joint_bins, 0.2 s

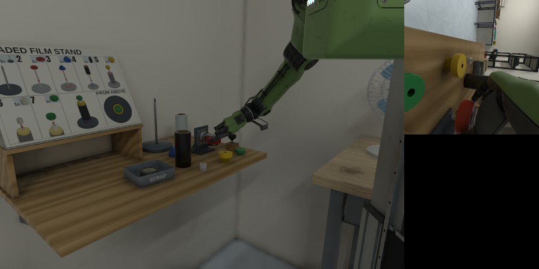R joints -38 62 46 64 -15, 259 -628 970, 75 -32 -57, 39 92 0, 44, tips 15 7 124, 15 86 125, 7 44 65, -10 42 58. Torso joints 887. Base. Camera 288 453 1257, 2 -97 -25, -100 -2 0

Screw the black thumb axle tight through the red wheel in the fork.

119 132 130 138 122 120 128 128 128 128 128 128 128 128 131 128 127 131 128 128 128 128
